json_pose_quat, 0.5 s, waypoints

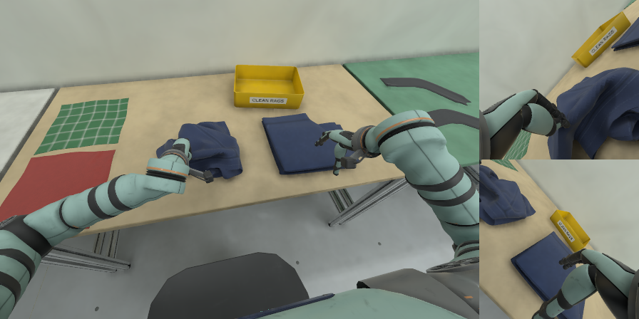R 361 -317 139, 0 0 -100, 100 0 0, 81, tips 13 -10 103, 18 89 104, 3 90 105. L 471 61 90, 33 -1 -95, -94 5 -33, 0, tips 12 -44 101, 17 -34 102, 5 -47 106. Base. Head -12 49. Camera 120 -17 534, 57 -13 -81, -20 -98 2
{"right": {"position": [0.361, -0.317, 0.139], "rotation": [0.001, -0.707, -0.707, 0.000], "gripper": 0.081, "thumb": [0.013, -0.010, 0.103], "index": [0.018, 0.089, 0.104], "middle": [0.003, 0.090, 0.105]}, "left": {"position": [0.471, 0.061, 0.090], "rotation": [0.115, -0.680, 0.715, -0.119], "gripper": 0.000, "thumb": [0.012, -0.044, 0.101], "index": [0.017, -0.034, 0.102], "middle": [0.005, -0.047, 0.106]}, "base": [0.000, 0.000, 0.000], "head": [-0.201, 0.848]}

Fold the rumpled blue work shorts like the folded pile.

{"left": {"position": [0.481, 0.067, 0.142], "rotation": [0.133, -0.654, 0.731, -0.145], "thumb": [0.016, -0.065, 0.087], "index": [0.015, -0.021, 0.093], "middle": [0.004, -0.034, 0.100]}}
